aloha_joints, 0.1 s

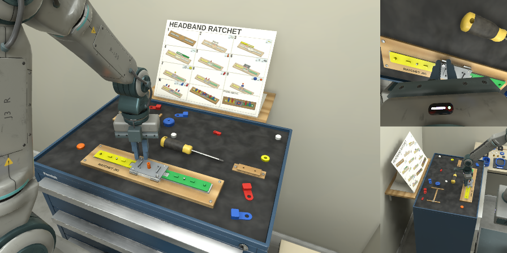R joints 8 12 10 128 -3 40 -20, 432 6 37, 0 0 -100, 41 -91 0, 14. Torso joints 550. Base. Camera -39 -368 538, 74 35 -57, 43 -90 0
[0.145, 0.215, 0.177, 2.230, -0.059, 0.698, -0.348, 0.12, 0.550, 0.000, 0.000, 0.000]

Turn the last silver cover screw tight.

[0.213, 0.212, 0.264, 2.240, -0.091, 0.691, -0.827, 0.12, 0.550, 0.000, 0.000, 0.000]
